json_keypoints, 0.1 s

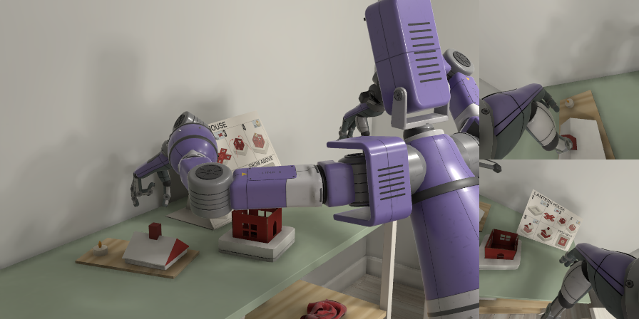R 355 -20 273, 0 0 -100, 100 0 0, 96, tips 15 -12 123, 21 106 124, 4 106 125, -13 107 122. L 557 476 155, -1 3 -100, -49 -87 -2, 38, tips 15 -10 125, 15 -84 126, 6 -44 75, -10 -40 66. Base. Camera -936 1061 725, 84 -47 -28, -50 -87 -1
{"right": {"points": [354.6, -20.0, 393.0, 296.5, -19.9, 273.1, 412.5, -19.9, 273.0], "thumb": [14.9, -12.0, 123.1], "index": [21.1, 105.6, 124.2], "middle": [3.9, 106.3, 125.3], "ring": [-12.6, 106.7, 121.6]}, "left": {"points": [558.3, 472.4, 275.4, 543.1, 450.5, 154.8, 571.3, 501.3, 156.0], "thumb": [14.8, -10.4, 124.7], "index": [14.7, -83.5, 125.6], "middle": [6.1, -43.6, 74.8], "ring": [-10.0, -40.1, 66.2]}, "base": [0.0, 0.0, 0.000]}

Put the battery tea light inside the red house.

{"right": {"points": [354.7, -20.0, 393.1, 296.6, -19.8, 273.1, 412.6, -19.9, 273.0]}, "left": {"points": [584.3, 511.9, 267.8, 566.9, 495.7, 146.6, 602.2, 541.6, 149.3], "thumb": [14.4, -9.8, 124.7], "middle": [6.1, -43.6, 75.1], "ring": [-10.0, -39.8, 66.6]}, "base": [0.0, -0.2, 0.000]}
